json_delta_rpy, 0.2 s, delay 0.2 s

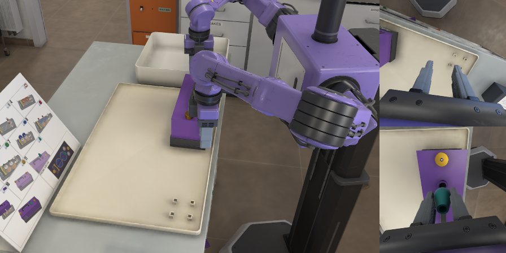R 351 -249 1049, 0 0 -100, -99 10 0, 31. L 382 136 1068, 0 0 -100, 9 100 0, 39. Base. Camera 530 938 1742, -10 -78 -62, -99 11 2

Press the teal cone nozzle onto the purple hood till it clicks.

{"right": {"position": {"x": 0.2, "y": 0.1, "z": -11.7}, "grip": 0.22}}
